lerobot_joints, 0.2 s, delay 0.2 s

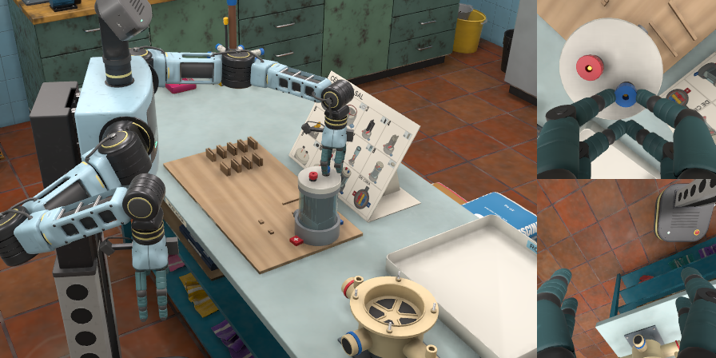R joints 109 147 -81 137 -87 115 79, 132 -491 318, 0 0 -100, 0 100 0, 112, tips 19 -66 131, 19 66 131, -19 66 131, -19 -66 131. L joints 86 10 -87 51 -95 89 111, 592 78 228, -1 0 -100, 34 94 0, 17, tips 19 16 131, 19 -18 131, -19 -6 127, -19 5 127. Torso joints 827. Base. Camera 248 -1570 1248, 8 84 -53, 100 -10 0
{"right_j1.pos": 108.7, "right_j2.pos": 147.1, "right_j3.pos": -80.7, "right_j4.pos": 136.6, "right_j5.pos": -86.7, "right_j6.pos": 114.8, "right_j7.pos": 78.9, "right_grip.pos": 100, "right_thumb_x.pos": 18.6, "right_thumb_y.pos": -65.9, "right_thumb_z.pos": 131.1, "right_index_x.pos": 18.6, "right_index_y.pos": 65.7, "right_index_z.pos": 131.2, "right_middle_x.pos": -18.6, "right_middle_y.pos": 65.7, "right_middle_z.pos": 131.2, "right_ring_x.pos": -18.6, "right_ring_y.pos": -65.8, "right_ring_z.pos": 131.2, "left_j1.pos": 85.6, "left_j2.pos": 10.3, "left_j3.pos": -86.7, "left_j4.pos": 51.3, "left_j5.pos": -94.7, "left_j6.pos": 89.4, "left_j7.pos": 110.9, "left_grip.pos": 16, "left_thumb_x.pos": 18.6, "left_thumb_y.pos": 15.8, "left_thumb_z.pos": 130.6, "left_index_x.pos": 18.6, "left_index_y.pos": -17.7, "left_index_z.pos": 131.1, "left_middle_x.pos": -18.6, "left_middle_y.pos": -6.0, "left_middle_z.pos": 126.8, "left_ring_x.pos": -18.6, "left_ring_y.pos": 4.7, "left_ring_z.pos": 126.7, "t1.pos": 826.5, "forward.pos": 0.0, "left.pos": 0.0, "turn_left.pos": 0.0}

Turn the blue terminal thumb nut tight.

{"right_j1.pos": 108.7, "right_j2.pos": 147.1, "right_j3.pos": -80.7, "right_j4.pos": 136.6, "right_j5.pos": -86.7, "right_j6.pos": 114.8, "right_j7.pos": 78.9, "right_grip.pos": 100, "right_thumb_x.pos": 18.6, "right_thumb_y.pos": -65.8, "right_thumb_z.pos": 131.2, "right_index_x.pos": 18.6, "right_index_y.pos": 65.7, "right_index_z.pos": 131.2, "right_middle_x.pos": -18.6, "right_middle_y.pos": 65.7, "right_middle_z.pos": 131.2, "right_ring_x.pos": -18.6, "right_ring_y.pos": -65.7, "right_ring_z.pos": 131.2, "left_j1.pos": 85.9, "left_j2.pos": 10.8, "left_j3.pos": -87.6, "left_j4.pos": 55.3, "left_j5.pos": -94.1, "left_j6.pos": 89.4, "left_j7.pos": 62.5, "left_grip.pos": 2, "left_thumb_x.pos": 18.6, "left_thumb_y.pos": -3.3, "left_thumb_z.pos": 122.1, "left_index_x.pos": 18.6, "left_index_y.pos": 12.4, "left_index_z.pos": 115.3, "left_middle_x.pos": -18.6, "left_middle_y.pos": 10.1, "left_middle_z.pos": 117.6, "left_ring_x.pos": -18.6, "left_ring_y.pos": -10.2, "left_ring_z.pos": 117.8, "t1.pos": 826.6, "forward.pos": -0.1, "left.pos": 0.2, "turn_left.pos": 0.0}
